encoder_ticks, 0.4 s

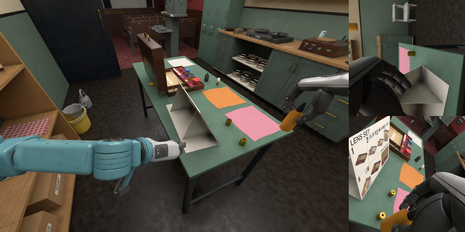R joints 98 90 -66 133 -96 83 -137, 375 -358 354, 0 0 -100, 100 0 0, 24, tips 15 27 124, 21 65 125, 4 66 126. L joints 76 33 -89 134 27 -63 5, 401 -2 202, 67 0 -74, 0 100 0, 56, tips 15 -11 125, 21 -82 125, 4 -82 125. Torso joints 372. Base. Head -5 42. Camera 130 -6 595, 74 -6 -67, -9 -100 0
3160,3077,1302,3564,952,2992,493,24,15,27,124,21,65,125,4,66,126,2908,2422,1038,3568,2357,1331,2104,56,15,-11,125,21,-82,125,4,-82,125,372,0,0,2048,1992,2526

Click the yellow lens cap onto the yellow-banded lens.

3161,3069,1303,3564,950,2998,499,9,16,33,123,20,62,124,5,62,124,2907,2428,1038,3569,2358,1337,2102,56,15,-11,124,21,-82,125,4,-82,125,372,4,12,2031,1993,2526
